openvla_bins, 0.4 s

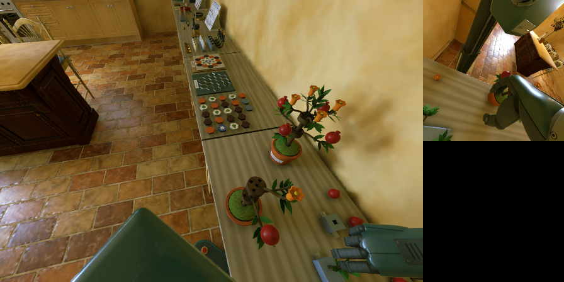R 315 256 329, 6 60 80, -100 0 7, 49, tips 15 15 124, 24 79 126, 6 79 125, -10 40 66, -21 39 59. Base. Camera 1594, 0 -61 -79

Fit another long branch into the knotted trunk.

174 186 131 123 180 169 129 128 128 128 128 128 128 128 128 128 128 128 128 128 128 128 128 128 128
